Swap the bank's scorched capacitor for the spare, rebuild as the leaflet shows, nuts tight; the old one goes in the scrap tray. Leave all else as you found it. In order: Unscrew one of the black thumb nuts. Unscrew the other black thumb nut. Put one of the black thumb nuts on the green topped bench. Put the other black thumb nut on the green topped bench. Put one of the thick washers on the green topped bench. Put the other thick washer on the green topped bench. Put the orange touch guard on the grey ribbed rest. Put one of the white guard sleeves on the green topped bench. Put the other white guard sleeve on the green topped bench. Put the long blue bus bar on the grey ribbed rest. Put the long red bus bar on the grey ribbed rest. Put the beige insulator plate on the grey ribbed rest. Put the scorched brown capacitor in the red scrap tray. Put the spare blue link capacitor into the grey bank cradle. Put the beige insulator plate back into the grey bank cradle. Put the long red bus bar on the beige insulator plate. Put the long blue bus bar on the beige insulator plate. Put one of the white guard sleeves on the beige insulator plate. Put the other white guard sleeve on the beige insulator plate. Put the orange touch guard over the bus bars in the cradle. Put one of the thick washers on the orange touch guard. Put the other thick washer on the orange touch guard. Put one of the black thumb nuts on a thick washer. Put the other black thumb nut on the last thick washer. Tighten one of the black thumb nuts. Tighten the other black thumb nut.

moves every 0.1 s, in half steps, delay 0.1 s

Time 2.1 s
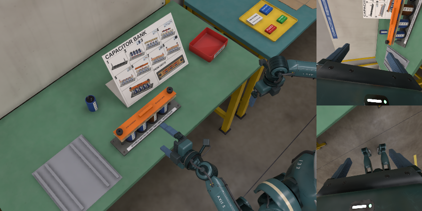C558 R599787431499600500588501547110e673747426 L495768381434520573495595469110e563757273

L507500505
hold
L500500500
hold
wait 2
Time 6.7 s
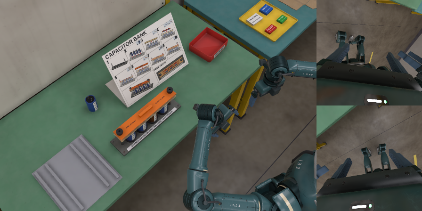C558 R599787431499600500588501547110e673748426 L558795404541589521573454550110e524774324

L454516477492534544500e513472506
L456510478491530538500e511476504
L461506480491526534500e511480504
L465502481490522528500e510482502
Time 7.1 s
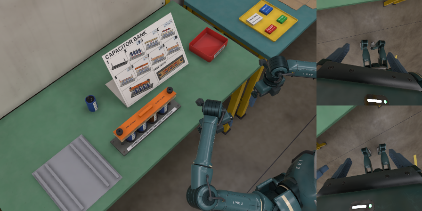C558 R599787431499600500588501547110e673747426 L548798399516598509593482532110e527769325

L469498482489520524500e509484503
L474498486491516520500e506486501
L482498489494510513500e506490499
L489498494495506509500
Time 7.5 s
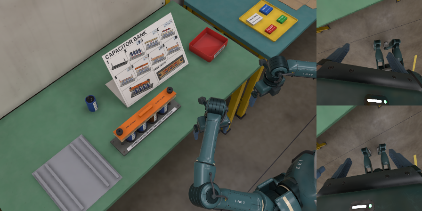C558 R599787431499600500588501547110e673747426 L542798396502600501598498521110e528766325

L493498497
hold
L500500500500500500500
L500500500
hold
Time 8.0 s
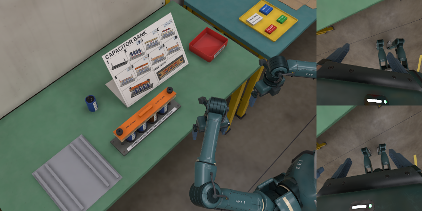C558 R599787431499600500588501547110e673748426 L542798395500600500598500520110e529766326

hold
B503502501
B507507503
B512511506
B517515508
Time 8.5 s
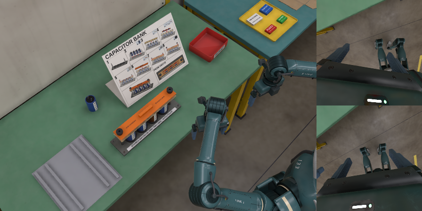C558 R596787432499600500588501548110e669748427 L539797396500600500598500520110e525766326

B522519510
B525523512
B529526513
B532529515
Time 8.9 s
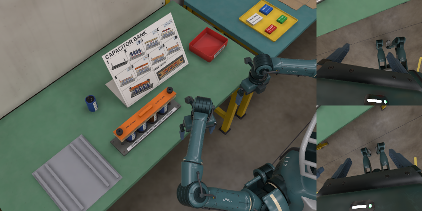C558 R581787434499600500586501551110e652748433 L524798396500600500597500524110e512766326

B535532516
B537534518
B539536518
B540537519
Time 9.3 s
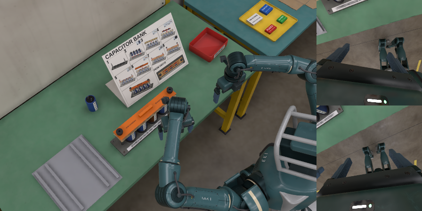C558 R556787437499600500583501555110e626748440 L501798396500600500596500528110e492766326

B541538519
B542538520
B541538519
B540537519
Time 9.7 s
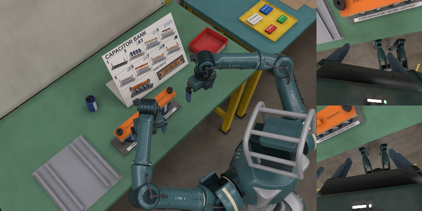C558 R526787439499600500580501560110e597748446 L475798395500600500594500534110e470766324

B539535518
B537533518
B535532516
B532529515
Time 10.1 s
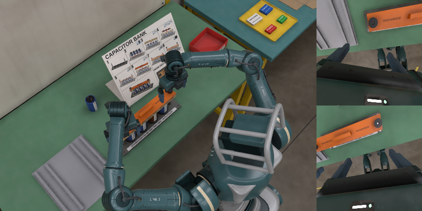C558 R499787440499600500577501564110e570748450 L450798393500600500592500539110e450766322

B528526513
B524522512
B521519510
B517515508
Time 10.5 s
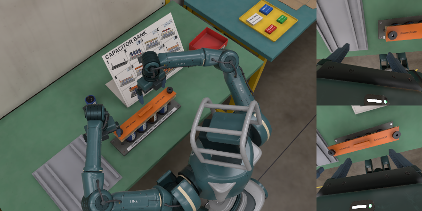C558 R480787439499600500574501567110e551748452 L433798390500600500590500543110e436766319

B512511505
B507506503
hold
hold
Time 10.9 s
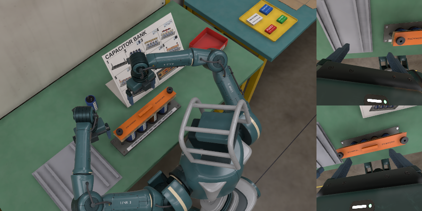C558 R473787438499600500573501568110e546748452 L426798389500600500590500544110e432766318

hold
hold
hold
hold
R505500503500518500483 L502500502500500500495
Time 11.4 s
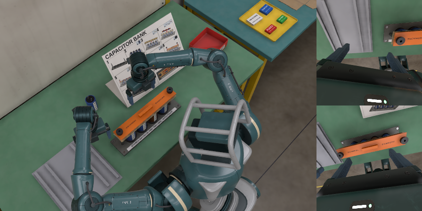C558 R473787438499600500573501568110e546748452 L427798389500600500590500544110e432766318

R509500507500542500465 L503500504500502500490
R516500512500570500500 L505500505500504500500
R520500513500592500460e527478488 L507500507500504500495
R523500517500602500467e530474481 L511500508500506500500
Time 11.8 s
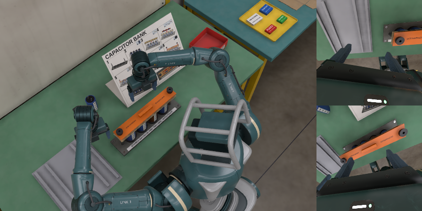C558 R476788440499600500594501534087e550745451 L427798390500600500590500543096e432765319

R523498517500606500460e529476479 L514500510500508500495
R523500517500608500467 L516500514500510500500
R523500517500608500500e524488496 L518502515500510500495
R523500517500608500500e522496511 L521500519500512500500
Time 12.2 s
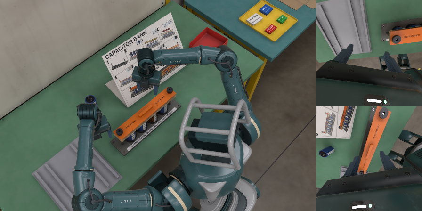C558 R481787444499600500590501455051e556740448 L431798392500600500593500537085e432764322

R523500519500608500500e521502517 L523500521500514500495
R523500517500608500500e521502517 L524500523500514500500
R523500517500608500500e522502513 L526500522500516500495
R523500517500608500500e520502515 L526500522500516498500
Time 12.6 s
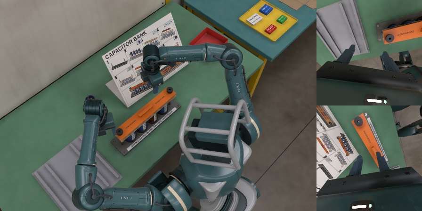C558 R486787448499600500528500404041e561741452 L436798397500600500596500527075e433762326

R523500517500608498500e520504515 L526502522500514498495
R523500517500608498500e520502513 L526506522500514500500
R523500517502608498500e522504513 L525508520500514500495
R523500517502608500500e522504513 L523510521500514500500
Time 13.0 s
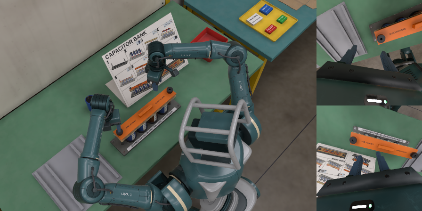C558 R491787452500600500449500414041e566741455 L441798402500600499599500516065e433761331

R523500517500608500500e522504511 L521514519502512500496
R523500519500608500500e522506513 L517518516502510500500
R523500517500608498500e522504511 L514522512500510500495
R523500517500608498500e520504511 L514524512500508500500
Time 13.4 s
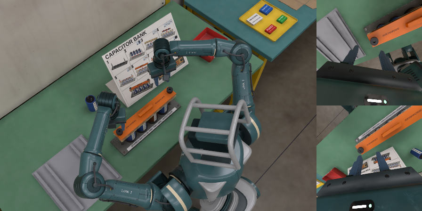C558 R496787456499600500402499480041e571742457 L446802406500600500600500507057e433761334

R523504517502610500500e521510517 L511524508500506500495
R523526517502608500500e524514523 L507520507500504500500
R523552517500606498500e526514522 L505518505500504500495
R520574515500596498500e522520527 L502516502
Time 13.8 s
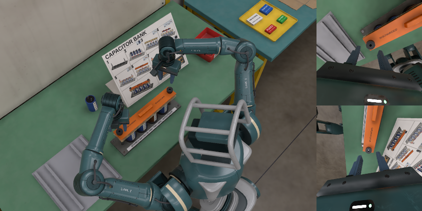C558 R501791459499600500419499558041e576745462 L448806408500600500600500502047e432762336

R518584511500580500500e517518522 L500512500500500500496
R511570506500550500500e510510511 L500506500
R505544503500524500500e503506506 L500504500
R502522502
